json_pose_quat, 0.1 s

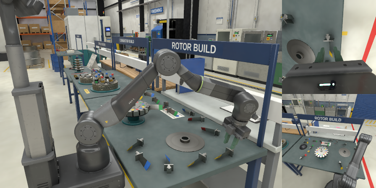R 657 -218 76, -2 25 -97, 6 -97 -25, 30. Base. Camera -38 -854 593, 36 89 -29, 92 -38 -3
{"arm": {"position": [0.657, -0.218, 0.076], "rotation": [0.126, -0.992, -0.031, 0.008], "gripper": 0.030}, "base": [0.000, 0.000, 0.000]}

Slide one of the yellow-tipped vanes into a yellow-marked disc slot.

{"arm": {"position": [0.657, -0.217, 0.068], "rotation": [0.124, -0.992, -0.033, 0.007]}}
